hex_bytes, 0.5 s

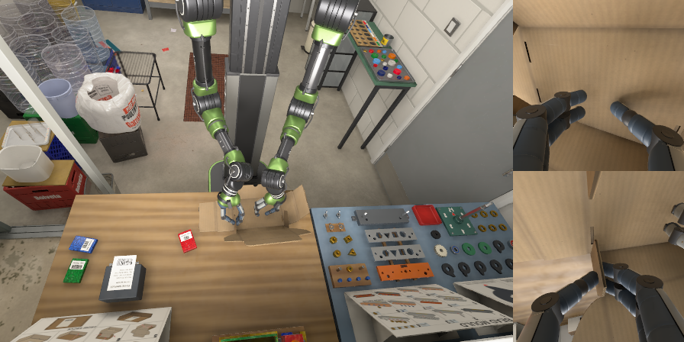R 28 986 406, 27 86 -44, 95 -18 24, 0, tips 0 -7 145, 12 8 147, -12 8 146. L 153 1025 470, -33 93 -17, 94 34 8, 30, tips 0 23 145, 12 -23 147, -12 -24 147. Base. Camera 1853, 10 82 56, 99 -12 0

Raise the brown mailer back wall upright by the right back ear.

97A7F681E80E82D808FFF8008008008008008008008008008057FE7FD8008008008E3800800800800800800800800800800800800
